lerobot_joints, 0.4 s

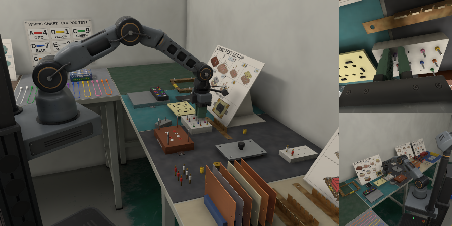R joints 29 58 69 0 53 -2, 564 -275 44, 0 0 -100, -45 -89 0, 13. Torso joints 523. Base. Camera -334 -1030 557, 63 67 -40, 73 -69 -1
{"j1.pos": 28.7, "j2.pos": 57.6, "j3.pos": 69.3, "j4.pos": 0.3, "j5.pos": 53.2, "j6.pos": -2.3, "grip.pos": 14, "t1.pos": 523.1, "forward.pos": 0.0, "left.pos": 0.0, "turn_left.pos": 0.0}

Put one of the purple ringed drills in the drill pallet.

{"j1.pos": 28.7, "j2.pos": 57.5, "j3.pos": 69.3, "j4.pos": 0.3, "j5.pos": 53.2, "j6.pos": -2.3, "grip.pos": 0, "t1.pos": 523.1, "forward.pos": 0.1, "left.pos": 0.0, "turn_left.pos": 0.0}
